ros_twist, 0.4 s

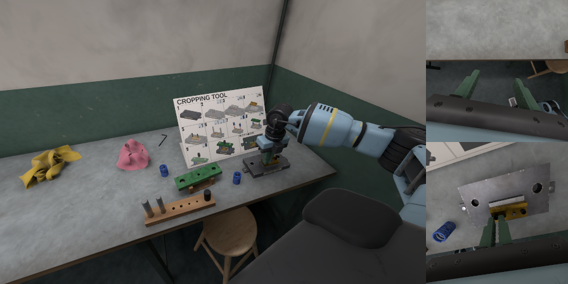R 460 -482 66, 0 0 -100, -23 -97 0, 8. L 461 330 146, 42 -20 -89, -44 -90 0, 68. Base. Head -32 39. Camera 177 -45 546, 66 -41 -63, -53 -85 0

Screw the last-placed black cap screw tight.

right_twist: {linear: {x: 0.001, y: 0.003, z: 0.000}, angular: {x: 0.00, y: 0.00, z: -0.51}}
right_gripper: {position: 0.023}
left_twist: {linear: {x: 0.000, y: 0.000, z: 0.000}, angular: {x: 0.00, y: 0.00, z: 0.00}}
left_gripper: {position: 0.068}
cmd_vel: {linear: {x: 0.000, y: 0.000}, angular: {z: 0.000}}
head: {pan: 0.00, tilt: 0.00}
